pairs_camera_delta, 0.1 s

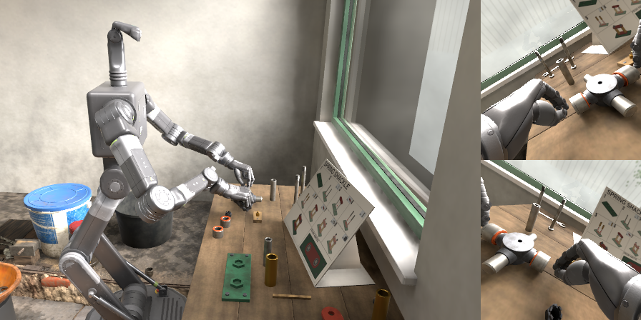R 20 196 1586, 27 81 52, 96 -28 -6, 0, tips 15 42 124, 24 50 126, 6 51 125, -10 41 60, -22 40 55. L 30 125 1785, 25 97 8, -95 23 21, 0, tips 15 -42 124, 23 -50 125, 7 -50 125, -10 -41 61, -21 -40 55. Base. Camera 739, 3 -94 -33

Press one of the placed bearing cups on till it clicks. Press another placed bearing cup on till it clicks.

R: position x=+0 y=+4 z=+9 thumb thumb_x=+1 thumb_y=+3 thumb_z=-1 index index_x=+0 index_y=-2 index_z=+0 middle middle_x=+0 middle_y=-2 middle_z=-1 ring ring_x=+0 ring_y=+0 ring_z=+0 little little_x=+0 little_y=+0 little_z=+0 | L: position x=+0 y=+8 z=-1 thumb thumb_x=+0 thumb_y=-4 thumb_z=-1 index index_x=-1 index_y=+2 index_z=-1 middle middle_x=+0 middle_y=+2 middle_z=-1 ring ring_x=+0 ring_y=-1 ring_z=+0 little little_x=+0 little_y=+0 little_z=+0
